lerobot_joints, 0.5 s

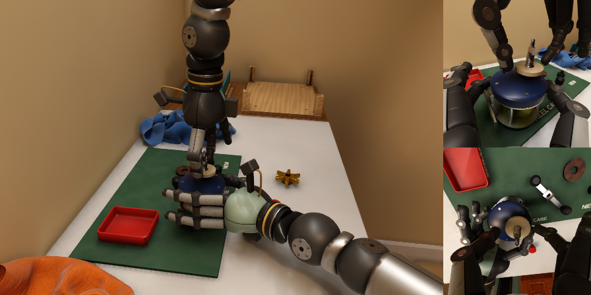R joints 105 33 -121 87 -67 13 -119, 589 -236 111, 1 1 -100, -12 -99 -1, 54, tips 0 -37 145, 23 100 132, 0 35 146, -23 99 132. L joints 10 -5 -50 79 14 -5 94, 585 -214 69, 81 -58 -8, -58 -81 0, 80, tips 0 52 145, 23 -77 145, 0 -46 147, -23 -77 145. Torso joints 803. Base. Camera 486 369 447, 10 -89 -44, -99 -13 3
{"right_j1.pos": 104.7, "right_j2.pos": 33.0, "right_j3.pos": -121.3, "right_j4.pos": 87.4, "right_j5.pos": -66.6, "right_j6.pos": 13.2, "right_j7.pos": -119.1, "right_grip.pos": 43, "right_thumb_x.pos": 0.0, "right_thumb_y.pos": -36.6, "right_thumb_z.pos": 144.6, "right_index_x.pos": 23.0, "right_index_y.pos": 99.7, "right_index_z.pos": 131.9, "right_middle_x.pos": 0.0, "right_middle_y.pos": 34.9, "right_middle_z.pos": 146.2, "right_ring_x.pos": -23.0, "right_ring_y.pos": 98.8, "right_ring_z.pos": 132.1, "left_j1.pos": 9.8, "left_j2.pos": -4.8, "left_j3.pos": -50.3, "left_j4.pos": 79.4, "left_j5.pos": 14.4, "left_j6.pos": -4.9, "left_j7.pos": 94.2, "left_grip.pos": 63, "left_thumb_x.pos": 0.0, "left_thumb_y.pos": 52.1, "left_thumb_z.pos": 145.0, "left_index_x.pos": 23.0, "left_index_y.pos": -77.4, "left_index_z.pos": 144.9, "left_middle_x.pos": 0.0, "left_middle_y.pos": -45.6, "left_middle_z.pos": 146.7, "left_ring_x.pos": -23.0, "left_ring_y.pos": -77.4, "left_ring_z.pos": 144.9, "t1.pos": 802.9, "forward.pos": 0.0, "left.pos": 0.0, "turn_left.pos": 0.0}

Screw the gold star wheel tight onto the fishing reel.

{"right_j1.pos": 112.2, "right_j2.pos": 36.5, "right_j3.pos": -121.0, "right_j4.pos": 93.0, "right_j5.pos": -71.3, "right_j6.pos": 16.6, "right_j7.pos": -115.5, "right_grip.pos": 33, "right_thumb_x.pos": 0.0, "right_thumb_y.pos": -30.5, "right_thumb_z.pos": 144.6, "right_index_x.pos": 23.0, "right_index_y.pos": 100.2, "right_index_z.pos": 130.3, "right_middle_x.pos": 0.0, "right_middle_y.pos": 24.6, "right_middle_z.pos": 145.3, "right_ring_x.pos": -23.0, "right_ring_y.pos": 100.5, "right_ring_z.pos": 131.3, "left_j1.pos": 9.8, "left_j2.pos": -4.8, "left_j3.pos": -50.3, "left_j4.pos": 79.7, "left_j5.pos": 14.4, "left_j6.pos": -5.2, "left_j7.pos": 94.2, "left_grip.pos": 52, "left_thumb_x.pos": 0.0, "left_thumb_y.pos": 12.1, "left_thumb_z.pos": 138.0, "left_index_x.pos": 23.0, "left_index_y.pos": -77.5, "left_index_z.pos": 144.9, "left_middle_x.pos": 0.0, "left_middle_y.pos": 11.5, "left_middle_z.pos": 125.8, "left_ring_x.pos": -23.0, "left_ring_y.pos": -77.5, "left_ring_z.pos": 144.9, "t1.pos": 801.4, "forward.pos": 0.0, "left.pos": 0.0, "turn_left.pos": 0.0}
